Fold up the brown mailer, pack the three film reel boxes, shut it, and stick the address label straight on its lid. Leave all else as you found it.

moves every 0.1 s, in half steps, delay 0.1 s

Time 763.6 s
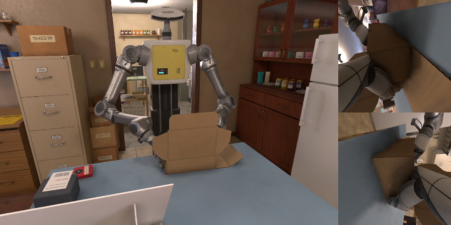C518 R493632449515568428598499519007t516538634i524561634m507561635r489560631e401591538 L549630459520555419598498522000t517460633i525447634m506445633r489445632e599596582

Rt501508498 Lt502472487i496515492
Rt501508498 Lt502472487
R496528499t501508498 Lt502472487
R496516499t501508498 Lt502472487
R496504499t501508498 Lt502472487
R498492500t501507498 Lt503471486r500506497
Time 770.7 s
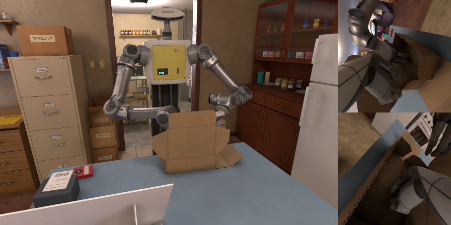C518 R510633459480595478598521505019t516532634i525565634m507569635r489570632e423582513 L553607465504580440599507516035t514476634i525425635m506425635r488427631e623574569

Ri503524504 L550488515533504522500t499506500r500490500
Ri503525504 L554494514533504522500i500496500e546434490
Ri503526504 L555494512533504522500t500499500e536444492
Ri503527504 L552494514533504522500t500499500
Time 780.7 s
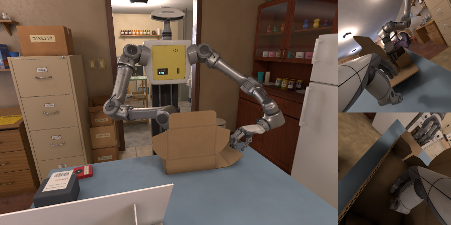C518 R510632459480595478598521505020t516532634i525567634m507569635r489570632e423582513 L585625475459590490588543521048t513481634i525417635m506417635r488417631e630564564

Ri504534502 L488544498
L480528496
L470510495
L465506494
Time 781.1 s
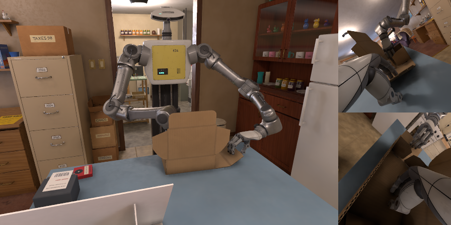C518 R510632459480595478598522505020t516532634i524568634m507569635r489570632e423582513 L581631474459591490588542521047t514480634i525417635m506417635r488417631e627567562

Ri504533503 L463500493
L465476494t500502500
Ri504532503 L469448494t500502500e516480501
L470432495
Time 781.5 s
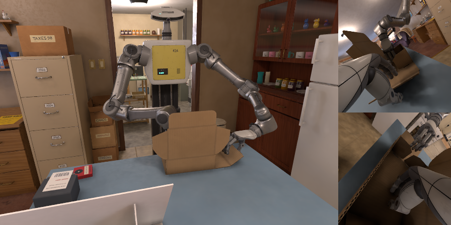C518 R510632459480595478598521505020t516532634i525567634m507569635r489570632e423582513 L574624473459591490588542521049t513482634i525417635m506417635r488417631e627566562

Ri504532503 L466432496500500498500
L457436492501500496500t500499500
Ri504531503 L449442489501500494500
L441452489501500492500
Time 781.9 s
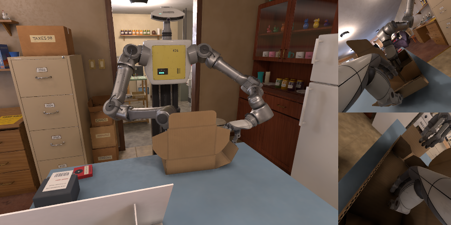C518 R510632459480595478598522505020t516532634i525567634m507569635r489570632e423582513 L565611471463592490590538522050t513483634i525417635m506417635r488417631e631560561

L435458488501500492500
L431466488501500492500e493484462
L427472487501500494500t500497500e485488459
Ri504530503 L425482487501500496500e477498457
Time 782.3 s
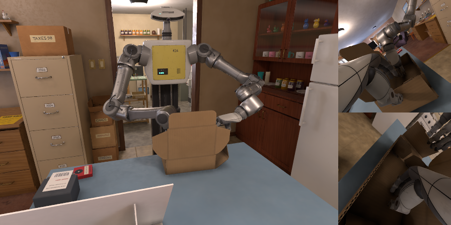C518 R510632459480595478598522505020t516532634i525567634m507569635r489570632e423582513 L550605469468594492592533522050t513483634i525417635m506417635r488417631e629557554

L435490488501500496500t501496500
L494494499500500502500
L557494510498500510500
Ri503529504 L594496517498500512500
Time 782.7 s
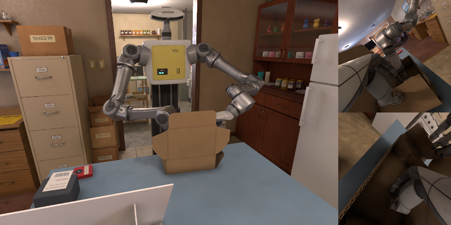C518 R510632459480596478598521505020t516532634i525567634m507569635r489570632e423582513 L553603469466594491591535522047t513481634i525417635m506417635r488417631e629557553

L598496518496500511500
L597496515498500512500
L595498513498500512500t500501500
L596506511498502512500
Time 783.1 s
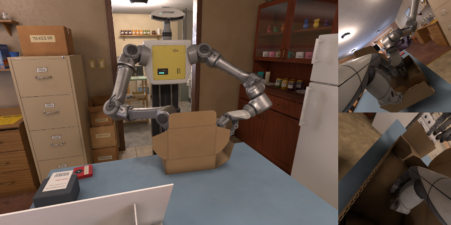C518 R510632459480595478598521505020t516532634i524567634m507569635r489570632e423582513 L572602472458590489588543521047t514480634i525417635m506417635r488417631e634556563

Ri504530503 L594516509498502512500e505500515
L593524504498500510500t500501500
Ri504530503 L587528501499500508500
Ri504531503 L555520502501500506500
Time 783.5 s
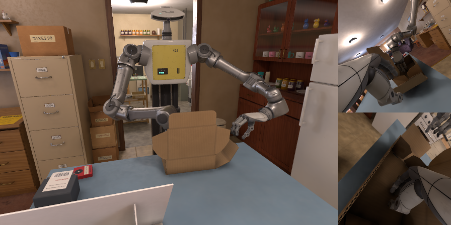C518 R510632459480595478598521505020t516532634i525566634m507569635r489570632e423582513 L589606474452587487584550520048t513481634i525417635m506417635r488417631e634557565

hold
hold
hold
Ri504532503
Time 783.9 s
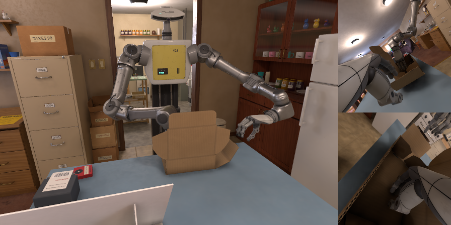C518 R510632459480595478598521505020t516532634i525567634m507569635r489570632e423582513 L592607474451586488584551520048t513481634i525417635m506417635r488417631e634558565

hold
L506520501
L520554502
L520580502
Ri504533502 L508590499e468532474
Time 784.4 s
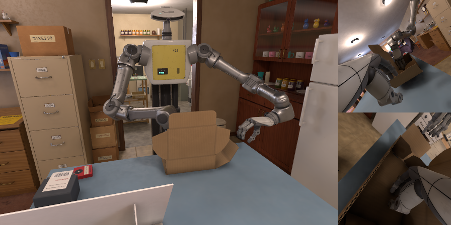C518 R510632459480595478598521505020t516532634i525567634m507569635r489570632e423582513 L595617474450586488584551520048t513481634i525417635m506417635r488417631e631562563

L486568498e473524479
L462526495500500500500
L452484493498500502500
Ri504533503 L451460491497500506500
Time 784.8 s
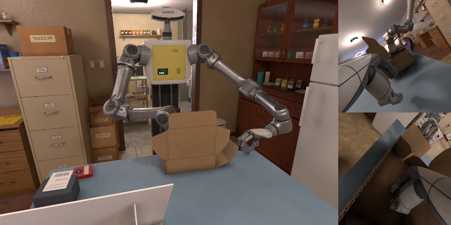C518 R510632459480595478598522505020t516532634i525567634m507569635r489570632e423582513 L590625473450586488583552520048t513481634i525417635m506417635r488417631e627565561

L455450490499500508500
Ri504532503 L451450491499500508500
L447454490499500506500
Ri504531503 L443460490499500506500e501496496
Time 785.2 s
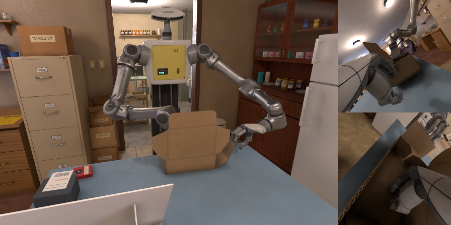C518 R510632459480595478598522505020t516532634i525567634m507569635r489570632e423582513 L580615471446583487581556519048t513481634i525417635m506417635r488417631e628565562

L437466489e497498491
L435474488m500499500e494502489
L431482488e488506486
Ri504530503 L429488487e485508483
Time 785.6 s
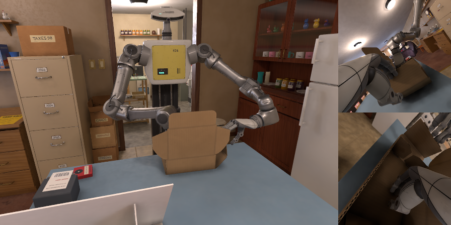C518 R510632459480595478598522505020t516532634i525567634m507569635r489570632e423582513 L567609469444582487580557519047t513481634i525418635m506417635r488417631e627565560

L429498487501500496500e484506479
Ri504530504 L429506487502500490500i500498500e485502473
L433520488503500482500e486494467
Ri503529504 L441536489505500474500
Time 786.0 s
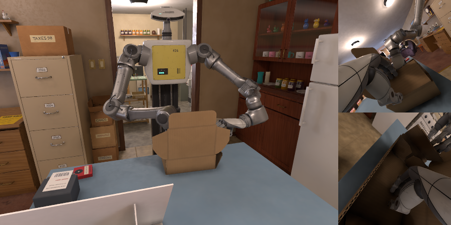C518 R510632459480595478598521505020t516532634i525567634m507569635r489570632e423582513 L551610466450586488584551520048t513481634i525417635m506417635r488417631e624565555

L457550492505500472500
Ri503530503 L476562496505498474500
L492554499503498482500m500502500
Ri504530503 L498528500
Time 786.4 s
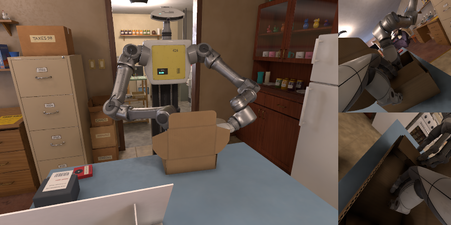C518 R510632459480595478598521505020t516532634i524567634m507569635r489570632e423582513 L545621465466593491591536522049t513481634i525416635m506416635r488417631e621565549

Li500501500m500502500
Ri504531503 Lm500502500
hold
hold
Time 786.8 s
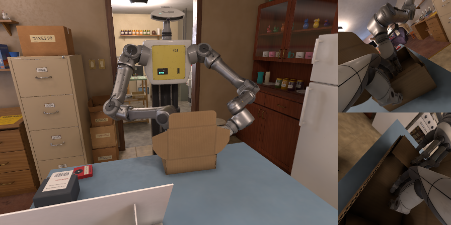C518 R510632459480595478598521505020t516532634i525567635m507569635r489570632e423582513 L545622465466594491591535522048t513481634i525417635m506417635r488417631e620565549

hold
L498506489499506496500t500498500i500502500r500502500
Ri504532503 L497508481496508489500t501495500i500505500m501500500r500505500
L499510484494504487500i500501500m500499500
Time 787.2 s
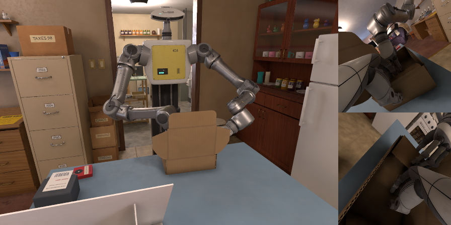C518 R510632459480595478598521505020t516532634i524567635m507569635r489570632e423582513 L545623464468594491592533519047t513481634i525418635m506417635r488418631e619565547

L501510494492500488500t500494500i500503500m500502500r500504500
L502510500492498488500t500494499
Ri504532502 L504510503492498488500t500495499i499505499m500504499r500502500
Ri504533502 L504512501492498488500t500495499i499506499m500503499r500503500
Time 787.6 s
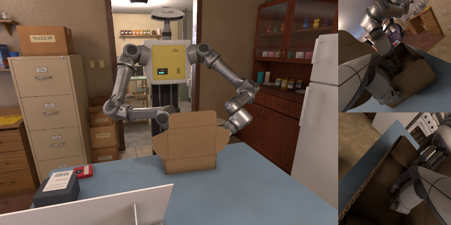C518 R510632459480595478598521505020t516532634i525567635m507569635r489570632e423582513 L546624463476596486595526517041t514476634i525420635m507419635r488423631e620564547

L504512503494498491500t499497500m500503500
L502510500496498491500t499497500
L502510500500500490500t499497500i500503500m500502500r500501500
L504510499502500490500t500496499m500502500r500502500
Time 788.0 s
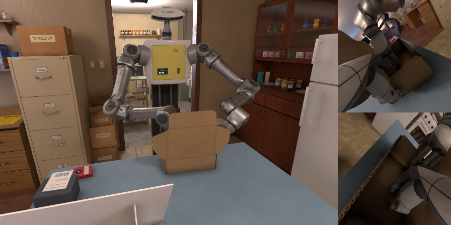C518 R510632459480595478598521505020t516532634i525568634m507569635r489570632e423582513 L547627463484597482596520517034t515473634i524424634m507422635r489425631e620564548

Ri504532503 L504508499502500490500t500496499i500503500m500502500r500503500
L502506500502500490500t500496499i500503500m500502500
L502506500502500490500t500496500i500504500m500502500
L502506500502500490500t500495500i500505500m500503500
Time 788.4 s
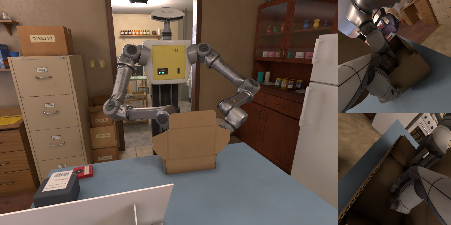C518 R509632459480595478598521505020t516532634i525568634m507569635r489570632e423582513 L547628463491598484598512518026t516468633i525425635m507425635r489428631e620563546

Ri504531503 L502508500502500490500t500495499i500506499
L500510500502500490500t500493498i499507499m500504499r500501500
L502510500502500490500t500492498i499508499m500504499
L502508500t500491498i499507499m500504499r500501500
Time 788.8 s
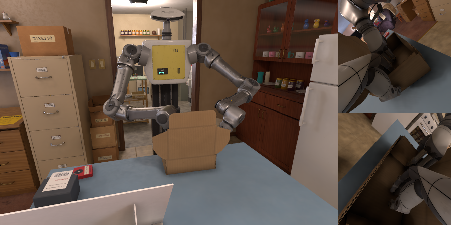C518 R509632459480595478598521505020t516532634i525568634m507569635r489570632e423582513 L548628463498599484598505518021t516465632i524428635m507428634r489429631e619562544

Lt500491497i500507498r500501500
Lt500489497i500508498m500504499r500502500
Lt500488496i499509498
Lt500487496m500504499r500502500
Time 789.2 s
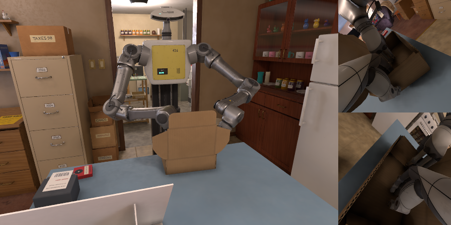C518 R510632459480595478598521505020t516532634i525568634m507569635r489570632e423582513 L548629463498599485598504518018t516464632i525429635m507429634r489430631e619562544

Lt500486496i499510498
Lt500485495m500504499r500502499
Lt500484495i499511497m500505499r500503499e501496496
L500506500488500498500t500483495i499512497m499506499
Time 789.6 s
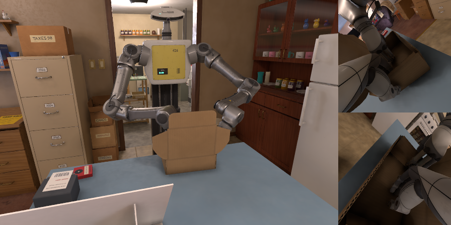C518 R510632459480595478598521505020t516532634i525567634m507569635r489570632e423582513 L548629463499599485598504518017t516463632i525431635m507430634r489431631e619561544

Ri505531503 L500506500472500495500t500482494i499512496
L502506500465500494500t500482493
L500504498463500493500t500483494m500505498
L501504496461500493500t500485495i498510497
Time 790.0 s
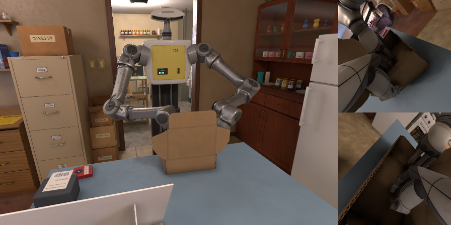C518 R510632459480595478598521505020t516532634i525568634m507569635r489570632e423582513 L548629463502594467598504517013t517461632i526432634m506432635r489433630e622566552

L501504494461500493500t499486495m500504498
Ri504530503 L501502494461500493500t499486496
L501502494461500493500t499486496m500503499
L501502494459500493500t499486496
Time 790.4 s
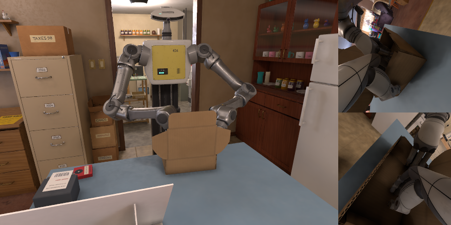C518 R510632459480595477598521505020t516532634i524568635m507569635r489570632e423582513 L549629462506582443599503516013t517462632i525432634m506433634r489434630e619575564

L501502494461500493500t499485495m500503499
Ri505529502 L501506494470500495500t499485495i499510498m500504499
L499510494485498495500t499485495
Ri506529502 L499516492492498497500t499486495
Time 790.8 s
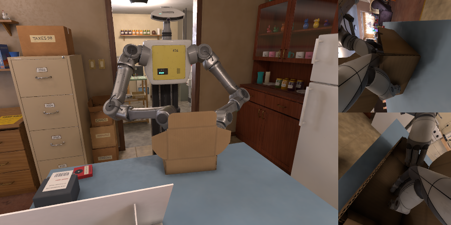C518 R510632459480595477598521504021t516532634i524569635m507569635r489570632e423582513 L549629461510566426599503515012t517461633i525433635m506434634r489434630e614583573

Ri506528503 L501520492t499485494
Ri506527503 L501524492496498497500t499485495
Ri507526503 L501528492t501486495m500502499
L501530492t501486495
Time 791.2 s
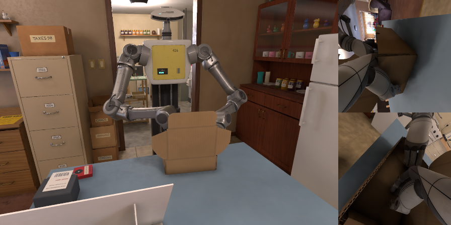C518 R510632459480595477598521504021t516532634i524570635m507569635r489570632e423582513 L549630460511565425599502516008t517461633i524437634m506436634r489434630e612585574

Ri507525503 L503532492t501486495
L503532492t501486495
L503534492494502499500t501486495
Ri507525503 Lt501486495
